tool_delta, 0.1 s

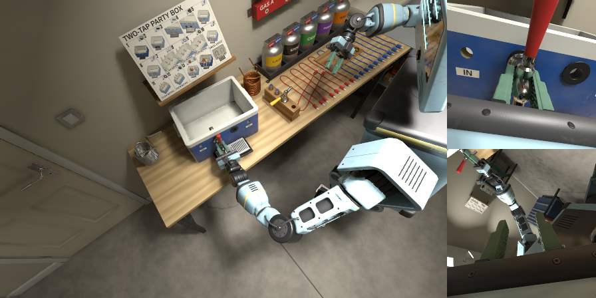R 381 738 766, -50 44 -75, 74 66 -11, 42. L -165 920 514, -42 2 91, 91 2 42, 23. Base. Camera 1079, -14 87 46, 99 16 0

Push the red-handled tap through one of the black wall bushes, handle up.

R500500500 L500501503500500500477 B500500500
